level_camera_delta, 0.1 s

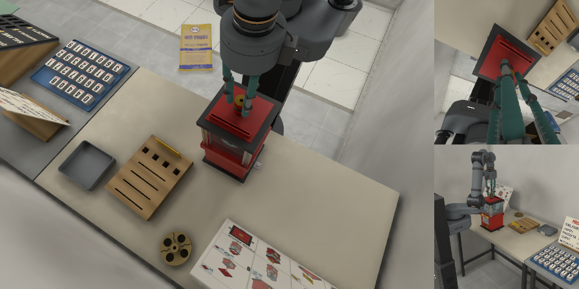R 52 438 306, 0 100 0, -73 0 -68, 41. Base. Camera 754, -1 91 41, 100 1 0

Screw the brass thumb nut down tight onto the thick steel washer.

R500500500500450500500 B500500500
